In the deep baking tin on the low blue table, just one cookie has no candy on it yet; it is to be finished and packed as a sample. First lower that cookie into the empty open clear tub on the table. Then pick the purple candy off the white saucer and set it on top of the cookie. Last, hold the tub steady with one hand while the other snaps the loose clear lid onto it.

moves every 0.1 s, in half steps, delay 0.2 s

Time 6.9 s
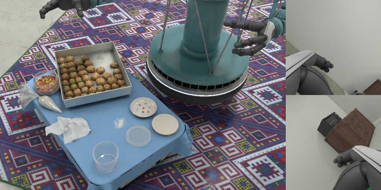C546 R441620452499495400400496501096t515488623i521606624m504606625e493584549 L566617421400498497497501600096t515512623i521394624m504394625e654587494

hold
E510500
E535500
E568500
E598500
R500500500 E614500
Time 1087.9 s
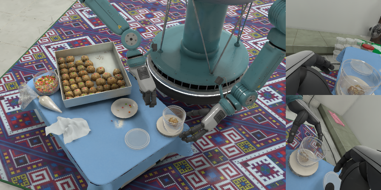C546 R506690423502600494539494408012t517528607i517566608m506544575e449596480 L545704409425562524531500595092t515507624i521400625m504400625e613612439

R446514497502484499500t500500499i501497499m500500499 L530502498499498498500
R445512496503482500500t500503497i502490496m500500497 L530502500500496497500
R445512493501482502500t500500499i500499500m500499500 L528500502499494496500
R444514494500484503500t500502500i500499500m500500501 L528500504
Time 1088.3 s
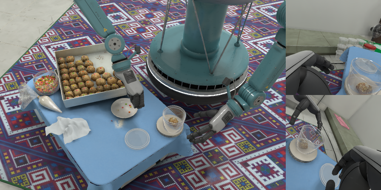C546 R495693423502600496550495414005t517532606i518560608m506544574e446592479 L552704409425562523530500595092t515507624i521400625m504400625e619612440

R446516495500484503500t501508498i501496498m500500499 L524502509498496497500
R451520494501484502500t500502501i499502501m500500501 L519502513498496497500
R458522493501484502500t500500501i499503501 L517502517499496498500
R464526494500484503500m500500501 L513500521
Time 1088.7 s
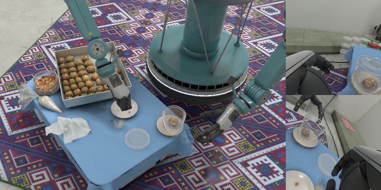C546 R483696421501600496561496421000t518536605i519555606m506544573e445591477 L557705410427565520527500596092t515507624i521400625m504400625e625612443

R472530496500486503500 L508498521500498500500
R479534498501488502500 L508500524
R487536499501490502500 L505500524
R493536498500492503500 L503500525
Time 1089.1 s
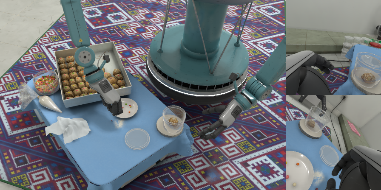C546 R476702420500600496569497428002t518534606i518560608m506543574e450595474 L560705414427565519525500597092t515507624i521400625m504400625e629612447

R498532497 L501500522
R500528500 L503500520
R501520502 L499500516500500500500
R501512502 L501500514
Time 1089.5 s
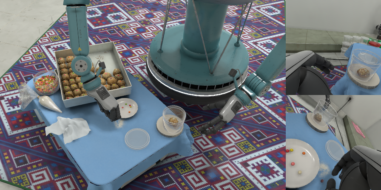C546 R475709420500600496572498431002t517534606i518560608m506544574e459601471 L560705419427565519525500597092t515507624i521400625m504400625e630612450

L498500511
R500502500 L500500507
R500502500
hold
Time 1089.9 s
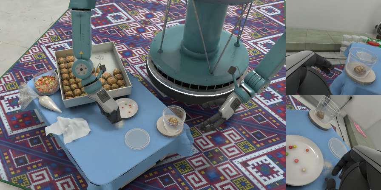C546 R475711420499600496572498431002t517534606i518560608m506544574e461602471 L560705422427565519525500597092t515507624i521400625m504400625e631613452

hold
hold
R503504498500502497500
R506510498
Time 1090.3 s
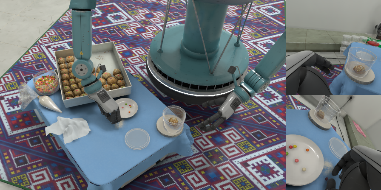C546 R475711420499600496572498431002t517534606i518560608m506544574e462602470 L560705422427565519525500597092t515507624i521400625m504400625e631612452

R504512499
R501512502
R500510500
R500508500
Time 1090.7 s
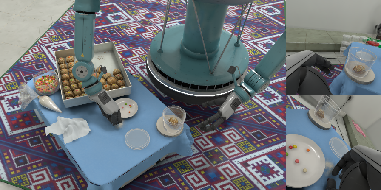C546 R476713420501600497572497430002t517534606i518560608m506544574e467604468 L560705422427565519525500597092t515507624i521400625m504400625e631612452

hold
R502504499
hold
hold
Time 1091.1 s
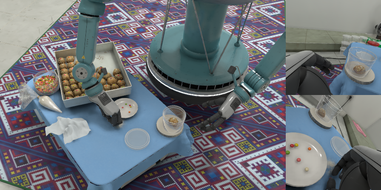C546 R476715420501600497572497430002t517534606i518560608m506544574e472605465 L560705422427565519525500597092t515507624i521400625m504400625e631612452

hold
hold
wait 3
R498500501e510500493
R500502503e514502492
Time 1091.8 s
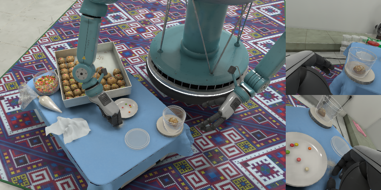C546 R476715420500600497572497430002t517534606i518560608m506544574e473605465 L560705422427565519525500597092t515507624i521400625m504400625e631612452

Re511502495
hold
hold
hold
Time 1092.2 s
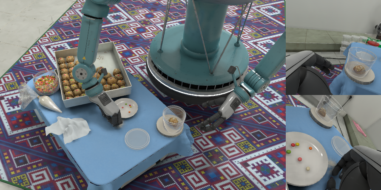C546 R476715421501600497572497430002t517534606i518560608m506544574e475606463 L560705422427565519525500597092t515507624i521400625m504400625e631613452

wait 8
R501500502
Re506500498
hold
hold
hold
hold
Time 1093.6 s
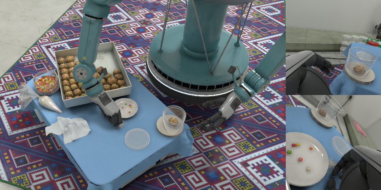C546 R476715421501600497572497430002t517534606i518560608m506544574e476605463 L560705422427565519525500597092t515507624i521400625m504400625e631612452

hold
hold
hold
R499500498
hold
R498498497
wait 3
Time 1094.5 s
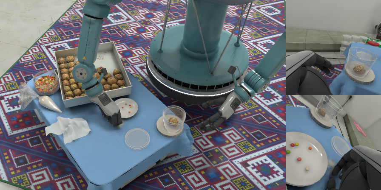C546 R476715420500600497572497430002t517534606i518560608m506544574e475605463 L560705422427565519525500597092t515507624i521400625m504400625e631612452

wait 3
R501502502
hold
Re494500505
hold
hold
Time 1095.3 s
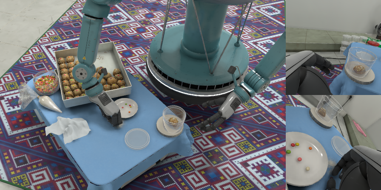C546 R476715420501600497572497430002t517534606i518560608m506544574e475605463 L560705422427565519525500597092t515507624i521400625m504400625e631612452

hold
R500498500e484498509
R500496500e473496517
Re479496513
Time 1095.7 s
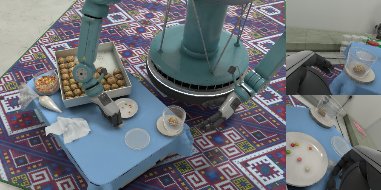C546 R476715420501600497572497430002t517534606i518560608m506544574e474605464 L560705422427565519525500597092t515507624i521400625m504400625e631612452

R499498498
R499500498
hold
R500502500
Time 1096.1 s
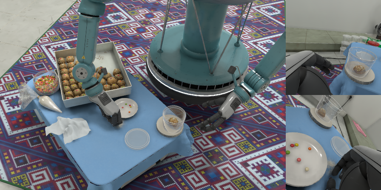C546 R476715420500600497572497430002t517534606i518560608m506544574e471605466 L560705422427565519525500597092t515507624i521400625m504400625e631612452

Re533504481
hold
hold
R500502500
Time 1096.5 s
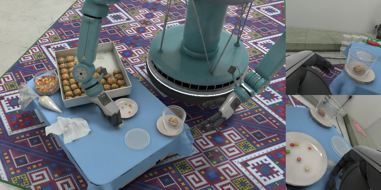C546 R476715420501600497572497430002t517534606i518560608m506544574e476605463 L560705422427565519525500597092t515507624i521400625m504400625e631612452

hold
hold
hold
R499500498500504500500e476500515
R498498501500508500500e453496534
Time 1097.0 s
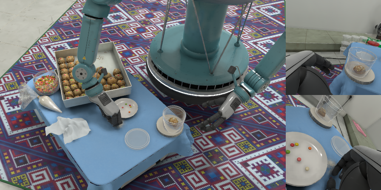C546 R476715420500600497572497430002t517534606i518560608m506544574e476605463 L560705422427565519525500597092t515507624i521400625m504400625e631612452

R500498503500512500500e454496539
R501496502500516500500
R500498500500518500500
R500498500499516498500
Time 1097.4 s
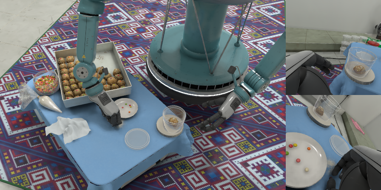C546 R476715420500600497567498426002t517534606i518560608m506544574e467605470 L560705422427565519525500597092t515507624i521400625m504400625e631613452

R500500500499512498500
R500502500500510500500
R500504500
hold
